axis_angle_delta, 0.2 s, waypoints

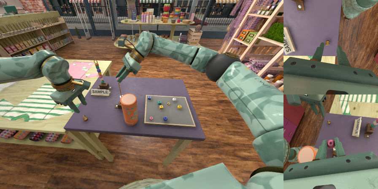R 530 1 1197, -9 71 -70, 99 13 0, 24. L 460 199 1114, -1 0 -100, -87 49 1, 38. Base. Camera 118 -18 1472, 70 -16 -70, -23 -97 0

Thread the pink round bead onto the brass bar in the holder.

right position: 0.1 0.5 -0.4; rotation: 0.53 -0.57 -0.63 0.2; gripper: 2.0
left position: 0.0 -0.1 0.0
base: 0.0 0.0 0.0
